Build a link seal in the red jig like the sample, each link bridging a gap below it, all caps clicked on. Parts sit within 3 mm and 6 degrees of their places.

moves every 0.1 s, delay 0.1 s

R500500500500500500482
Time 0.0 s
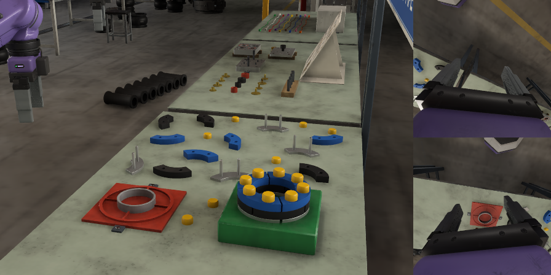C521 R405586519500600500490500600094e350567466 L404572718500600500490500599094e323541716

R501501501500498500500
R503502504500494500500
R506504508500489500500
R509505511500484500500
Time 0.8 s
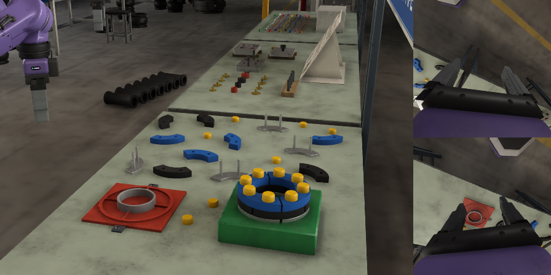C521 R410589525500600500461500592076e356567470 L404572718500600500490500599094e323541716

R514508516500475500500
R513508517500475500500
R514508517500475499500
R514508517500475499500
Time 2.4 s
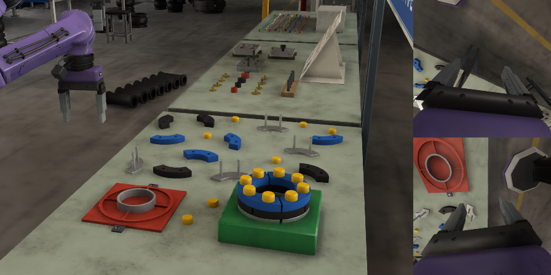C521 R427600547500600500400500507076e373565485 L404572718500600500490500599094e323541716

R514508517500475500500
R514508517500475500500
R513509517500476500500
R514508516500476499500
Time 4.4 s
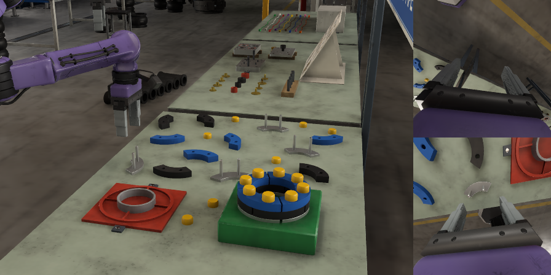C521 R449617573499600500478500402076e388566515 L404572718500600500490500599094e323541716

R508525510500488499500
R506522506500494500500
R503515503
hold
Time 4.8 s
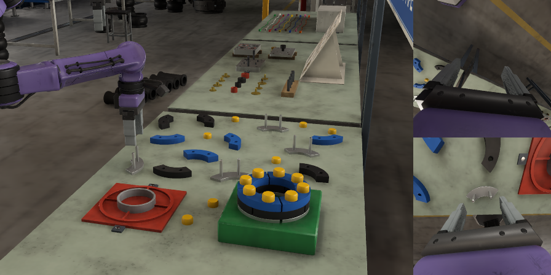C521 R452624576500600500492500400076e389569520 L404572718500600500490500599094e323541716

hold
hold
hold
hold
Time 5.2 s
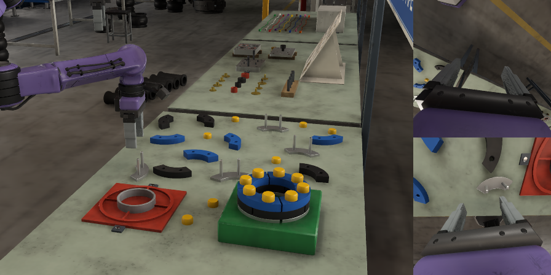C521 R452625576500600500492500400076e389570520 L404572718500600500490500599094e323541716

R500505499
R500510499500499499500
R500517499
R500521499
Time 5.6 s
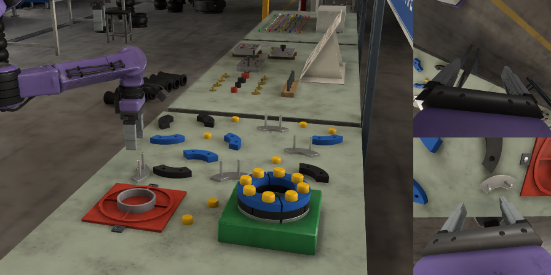C521 R452628576500600500493500400076e389571520 L404572718500600500490500599094e323541716

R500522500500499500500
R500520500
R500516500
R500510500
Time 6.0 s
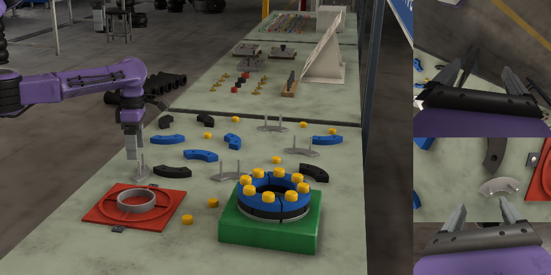C521 R452635576500600500494500400076e389575520 L404572718500600500490500599094e323541716

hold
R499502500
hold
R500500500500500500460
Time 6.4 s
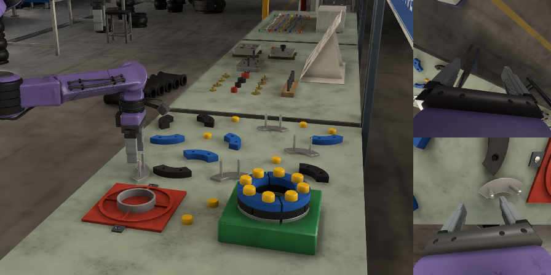C521 R452636576500600500494500400076e389575520 L404572718500600500490500599094e323541716

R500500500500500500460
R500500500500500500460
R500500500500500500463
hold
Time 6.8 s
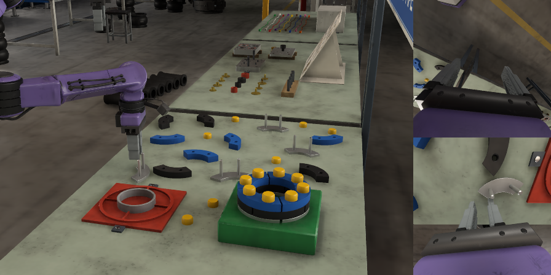C521 R452636576500600500494500400012e389575520 L404572718500600500490500599094e323541716

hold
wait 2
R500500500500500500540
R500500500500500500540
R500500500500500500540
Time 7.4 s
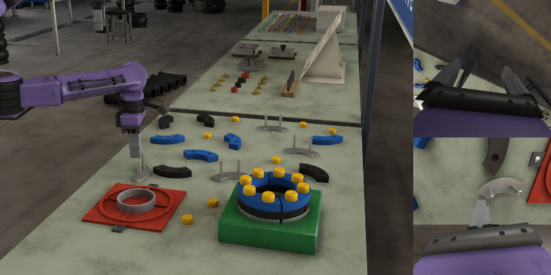C521 R452636576500600500494500400028e389576520 L404572718500600500490500599094e323541716

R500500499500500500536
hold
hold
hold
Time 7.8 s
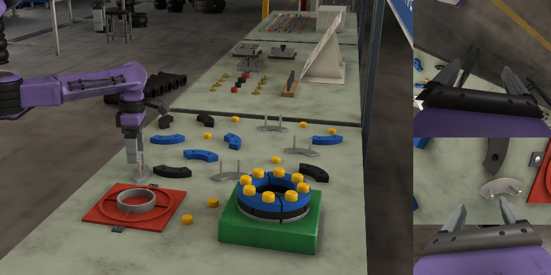C521 R452636576500600500494500400076e389576520 L404572718500600500490500599094e323541716

hold
R499489500
R499477500
R500459500
R500448500
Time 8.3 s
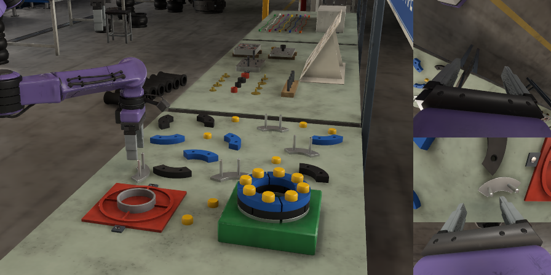C521 R452632576500600500494500400076e389574520 L404572718500600500490500599094e323541716

R500441500
R499441500
R499450500
R499463500
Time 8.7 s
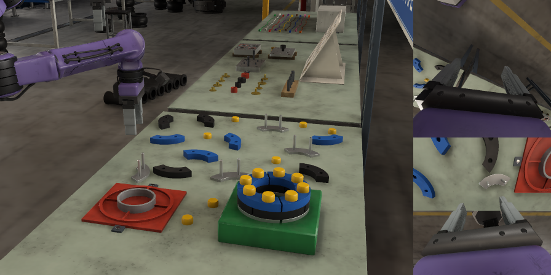C521 R452614576501600500494500400076e389565520 L404572718500600500490500599094e323541716

R500478500
hold
hold
hold
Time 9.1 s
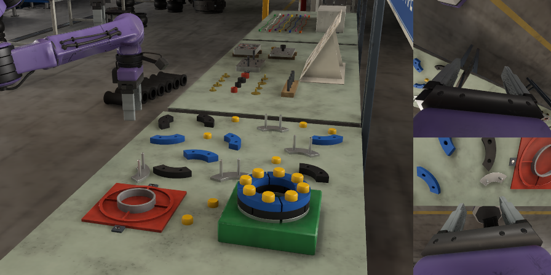C521 R452606576500600500494500400076e388559522 L404572718500600500490500599094e323541716

hold
B504500504
B516500514
B533501528
R504503502 L504502502 B547502540
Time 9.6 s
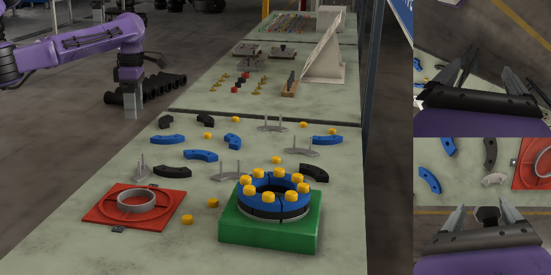C521 R453605578501600500495500400076e391559523 L403571720500600500489500599094e324541717

R506505504 L506504504 B553502545
L503503503 B552502543
B543501536
B529501525
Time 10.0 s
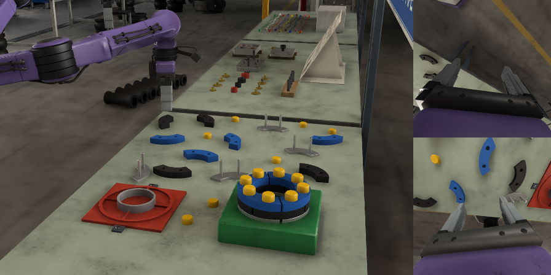C521 R477607604500600500508500400076e424560542 L409573738499600500476500597094e329541724

R495496497 B513500509
R496497496 L497497496 B507500494
B511500480
L501499498 B521500467
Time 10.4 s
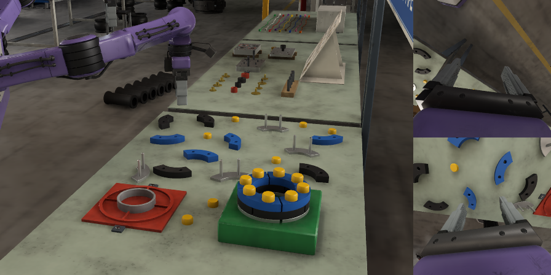C521 R481606608501600500510500400076e429559543 L411572741500600500474500597094e335541725

R505503499 L507502500 B530499456
R506504499 B538498445
B545498436
L501499497 B550497430
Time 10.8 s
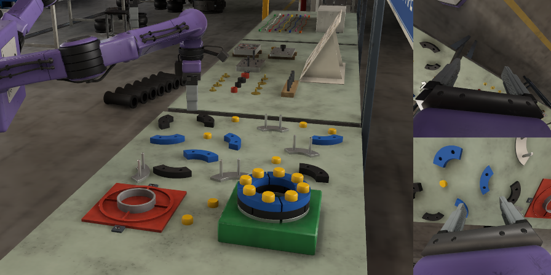C521 R495606590500600500497500400076e434559531 L443572731500600500487500599094e368541725

L500499497 B554496424
R500500498 B556496419
R501501498 L502500498 B558496418
B558496418
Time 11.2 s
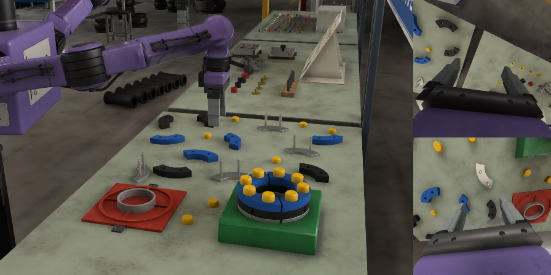C521 R511606556500600500475500403076e439559511 L491572704500600500509500600094e418541715

B557496419
B554496423
B551496428
B545497436
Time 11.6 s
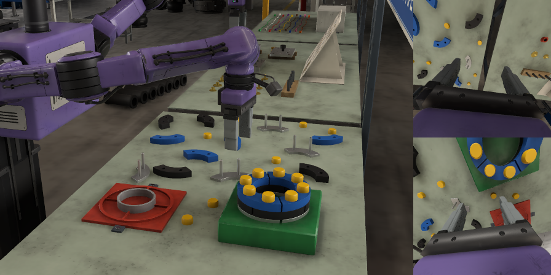C521 R520606517500600500454500411076e439559491 L535572667499600500531500595094e465540694

B539498446
L497499502 B531498457
R498498503500500500500 B524499467
L497499503 B515499479
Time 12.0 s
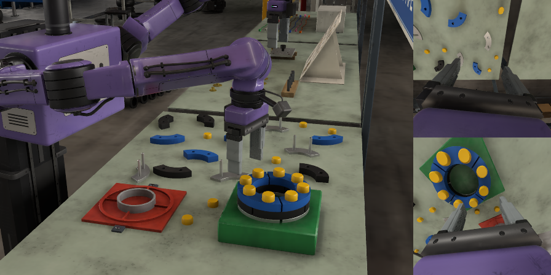C521 R521606493500600500442500419076e438559481 L556572639499600500544500590094e486540680

R499498503
R500498503 L498499504
hold
hold
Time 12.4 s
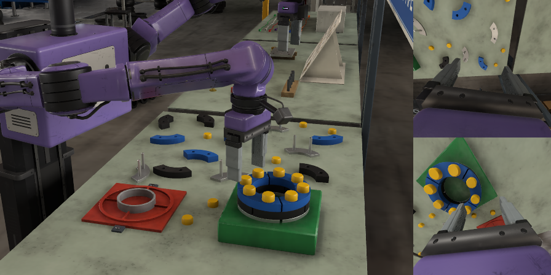C521 R521606488500600500439500421076e438559478 L560572633500600500547500588094e492541676

hold
hold
hold
hold
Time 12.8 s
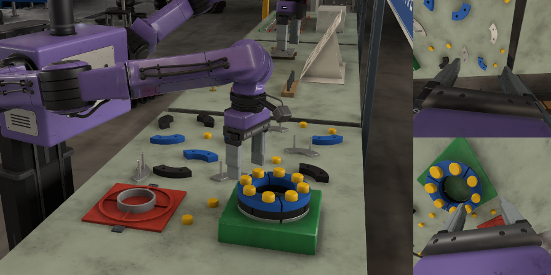C521 R521606488500600500439500421076e438559478 L560572633500600500547500588094e492541676

hold
L501504497500504500482
L502510493500508500500
L504517487500515500500
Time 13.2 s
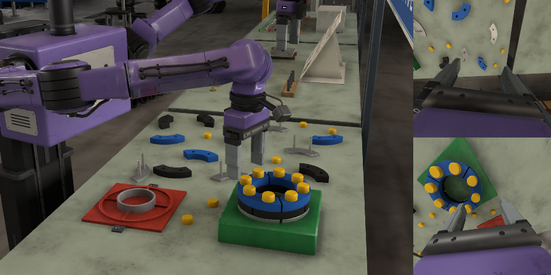C521 R521606488500600500439500421076e438559478 L560572632500600500549500587076e493541675

L504522484500519500500
L505526482500523500500
L506528480500525500500
L506529479500525500500
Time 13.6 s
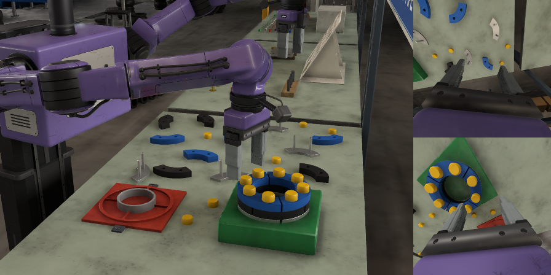C521 R521606488500600500439500421076e438559478 L562580627500600500566500575076e495543674

L506529479499525500500
L506529479499525499500
L506528479499526499500
L506529480500526499500
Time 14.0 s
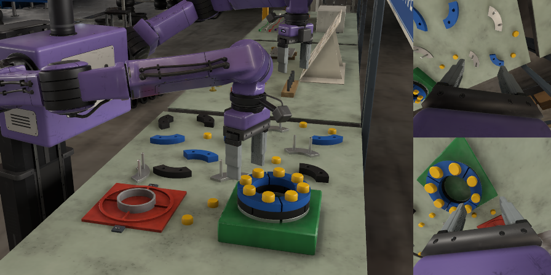C521 R521606488500600500439500421076e438559478 L564589620500600500585500553076e499545671

L506529480500525500500
L506529479500525500500
L506528479500525500500
L505529480500525500500
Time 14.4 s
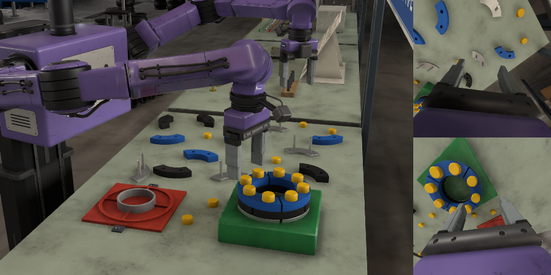C521 R521606488500600500439500421076e438559478 L566598615500600500596500529076e501547667

L505529481499525500500
L505530482499525500500
L505531482499525500500
L505532484500526499500
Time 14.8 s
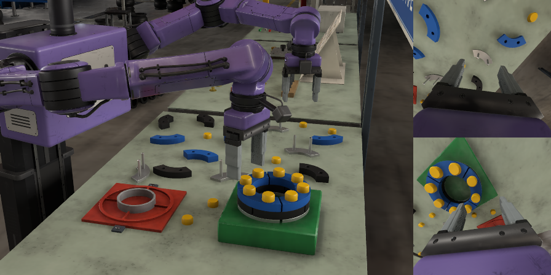C521 R521606488500600500439500421076e438559478 L568609607499600500600501497076e505550662

L504532485500525499500
L503532488500522499500
L502532490500518500500
L502528493500511500500
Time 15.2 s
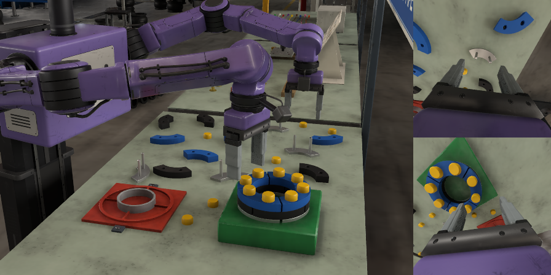C521 R521606488500600500439500421076e438559478 L570619603500600500595500470076e508553658

L501521496500506500500
L501512498
L500506500
hold
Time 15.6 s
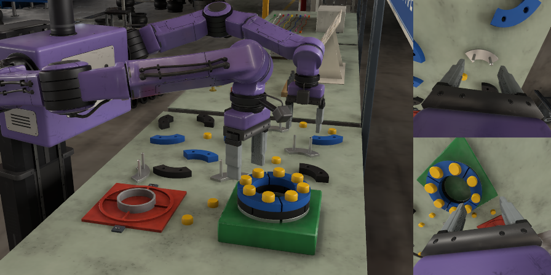C521 R521606488500600500439500421076e438559478 L570626601500600500593501462076e509555656

hold
hold
L500505500
L500510501499500500500
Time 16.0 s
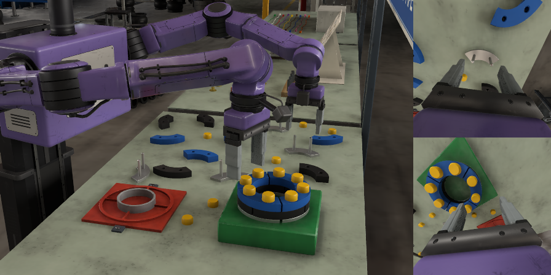C521 R521606488500600500439500421076e438559478 L570627601500600500593500462076e509556656

L500516501
L500520501
L500521501
L500520500
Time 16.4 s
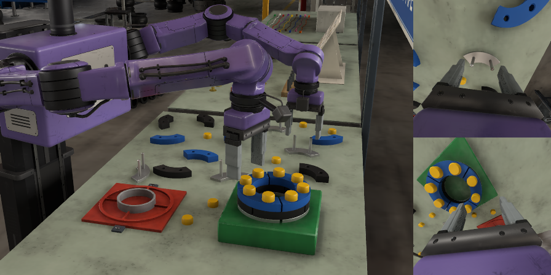C521 R521606488500600500439500421076e438559478 L570632602500600499593500462076e510557657

L500516500
L500510500
L500506500
L500502500
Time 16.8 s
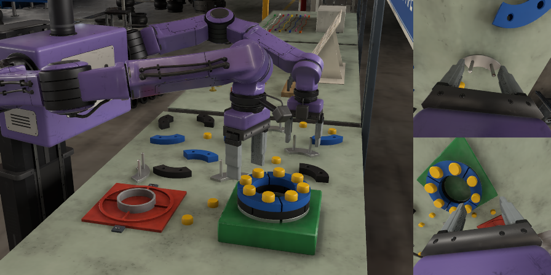C521 R521606488500600500439500421076e438559478 L570637602500600499593500462076e510560656

hold
L500499500500500500460
L500499500500500500460
L500500500500500500460
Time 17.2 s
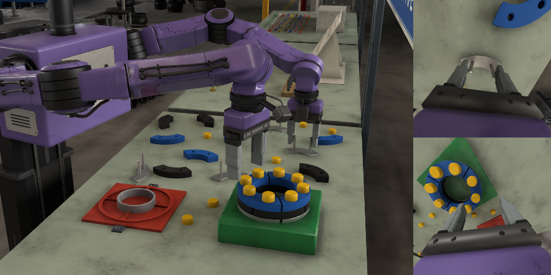C521 R521606488500600500439500421076e438559478 L570637602500600499593500462055e510560656

L500500500500500500490
L499500500500500500490
L499500500500500500490
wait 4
L500490500
L498480498501501499500
